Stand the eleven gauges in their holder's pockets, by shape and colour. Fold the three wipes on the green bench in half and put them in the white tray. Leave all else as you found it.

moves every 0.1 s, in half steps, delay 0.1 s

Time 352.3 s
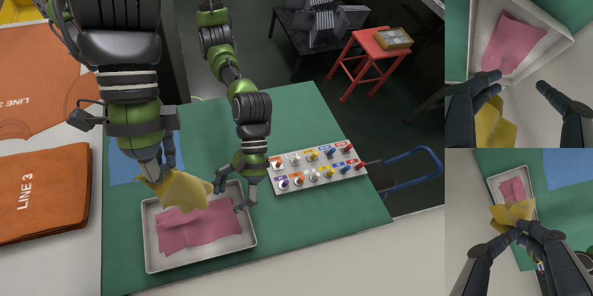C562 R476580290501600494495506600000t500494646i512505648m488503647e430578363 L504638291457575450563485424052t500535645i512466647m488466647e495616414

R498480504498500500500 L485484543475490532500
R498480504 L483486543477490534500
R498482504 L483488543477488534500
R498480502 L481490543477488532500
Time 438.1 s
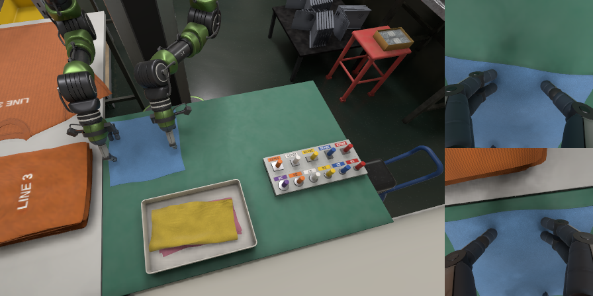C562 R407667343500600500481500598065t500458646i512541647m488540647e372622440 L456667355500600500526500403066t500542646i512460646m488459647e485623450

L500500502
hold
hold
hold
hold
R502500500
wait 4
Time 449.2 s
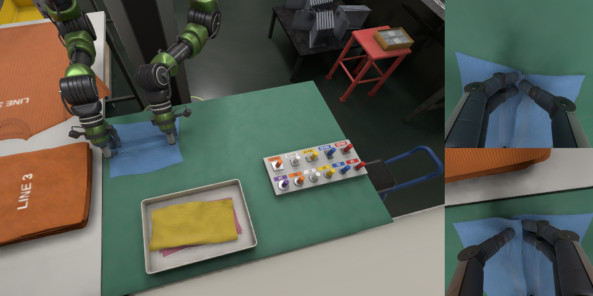C562 R407668343499600502481498598027t500477645i512521646m488521646e372622439 L456669354500600501525501403000t500508642i512492645m488494644e485623450

R502470502m500507500
R502472502
R500476502
R500482502
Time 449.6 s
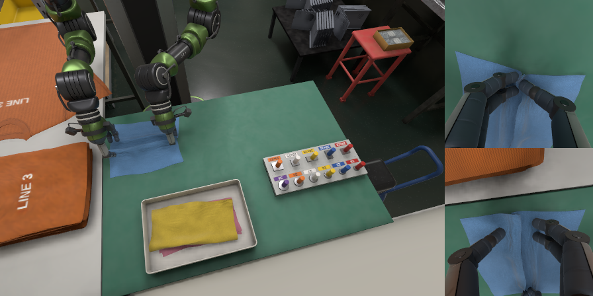C562 R407664343499600502481498598040t500471646i512528647m488528647e372622438 L456669354500600501525501403000t500508642i512492645m488494644e485623450

hold
hold
hold
hold
R500500504
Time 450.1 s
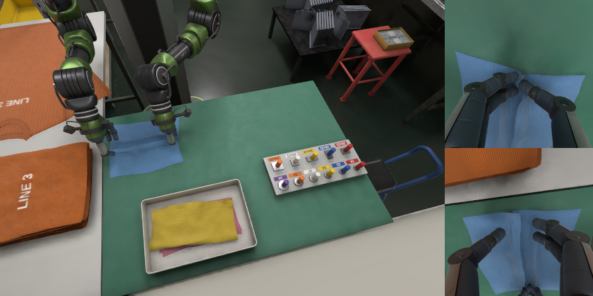C562 R407663343499600502481498598040t500471646i512528647m488528647e373622438 L456669354500600501525501403000t500508642i512492645m488494644e485623450

R499502508502500500500
R499504514
R497504518504502500500
R496506520506502502500
R497510518506500502500
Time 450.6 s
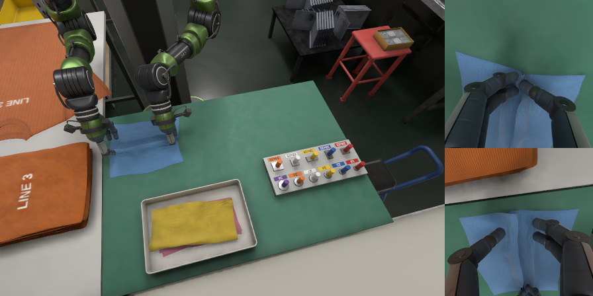C562 R406663344499600503481497598040t500471646i512528647m488528647e372622439 L456669354500600501525501403000t500508642i512492645m488494644e485623450

R497514514506500502500
R499518510506500500500
R500516506506500500500
R500514504
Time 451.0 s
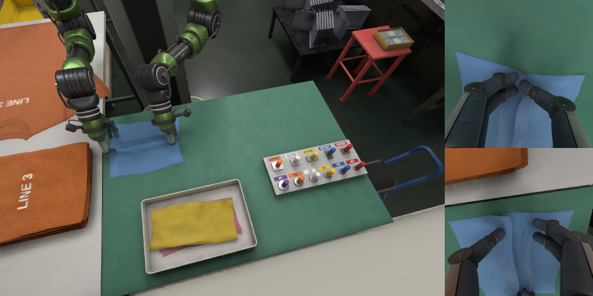C562 R406665347498600506481494598040t500471646i512528647m488528647e372622440 L456669354500600501525501403000t500508642i512492645m488494644e485623450

hold
R500504502502500500500
hold
hold
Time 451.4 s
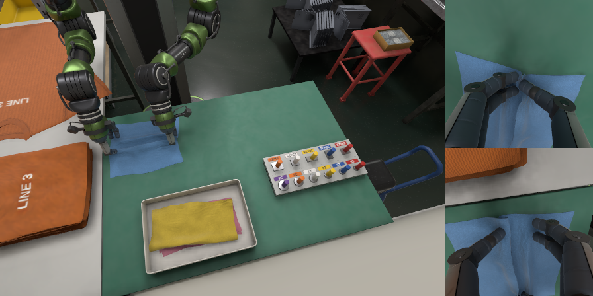C562 R406667347498600508481492598040t500471646i512528647m488528647e372622439 L456669354500600501525501403000t500508642i512492645m488494644e485623450

hold
hold
R500502502
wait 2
R502502500
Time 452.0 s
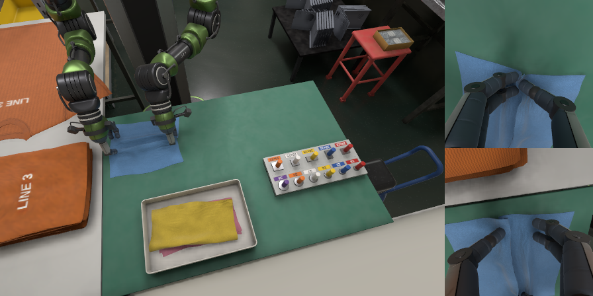C562 R406667347498600508481491598040t500471646i512528647m488528647e372622439 L456669354500600501525501403000t500508642i512492645m488494644e485623450

R502502500
R502502500
hold
R500500502
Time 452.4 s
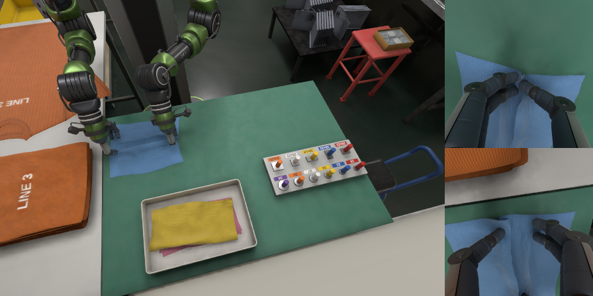C562 R406668347498600508481491598040t500471646i512528647m488528647e372622439 L456669354500600501525501403000t500508642i512492645m488494644e485623450

R500500502
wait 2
R500500500
R502500496
R503502492
R503502488
R503504488
